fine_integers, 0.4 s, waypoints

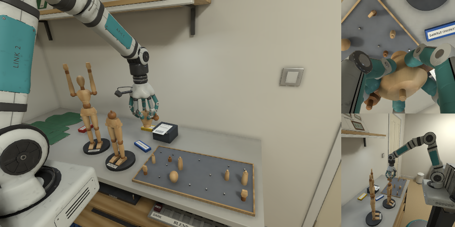R 537 -86 267, 0 0 -100, 98 -22 0, 47, tips 0 -17 145, 26 -10 144, 22 31 146, -22 32 146, -28 -10 145. Camera -141 -408 600, 88 26 -41, 26 -96 -4
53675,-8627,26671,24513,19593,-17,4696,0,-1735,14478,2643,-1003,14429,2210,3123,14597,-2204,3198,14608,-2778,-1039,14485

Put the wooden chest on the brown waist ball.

51785,1050,33708,24676,19416,16,3190,0,-890,14033,2043,-3,14129,1151,1472,13893,-1303,1398,13908,-2019,102,14073
